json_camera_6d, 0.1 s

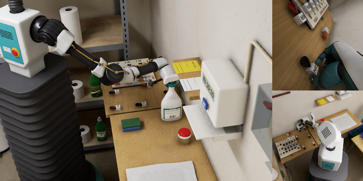R 200 -8 2137, 37 69 63, -21 -60 77, 17, tips 15 26 124, 15 71 125, 6 44 74, -10 40 66, -21 39 59. Base. Camera 2092, -5 -81 -58
{"arm": {"position": [0.200, -0.008, 2.137], "rotation": [-0.906, 0.415, 0.080, -0.206, -0.598, 0.775], "gripper": 0.017, "thumb": [0.015, 0.026, 0.124], "index": [0.015, 0.071, 0.125], "middle": [0.006, 0.044, 0.074], "ring": [-0.010, 0.040, 0.066], "little": [-0.021, 0.039, 0.059]}, "base": [0.000, 0.000, 0.000]}

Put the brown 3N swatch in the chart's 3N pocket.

{"arm": {"position": [0.201, -0.005, 2.139], "rotation": [-0.906, 0.416, 0.081, -0.205, -0.598, 0.775], "gripper": 0.011, "thumb": [0.015, 0.029, 0.124], "index": [0.015, 0.068, 0.125], "middle": [0.006, 0.044, 0.074], "ring": [-0.010, 0.040, 0.066], "little": [-0.021, 0.039, 0.059]}, "base": [0.000, 0.000, 0.000]}
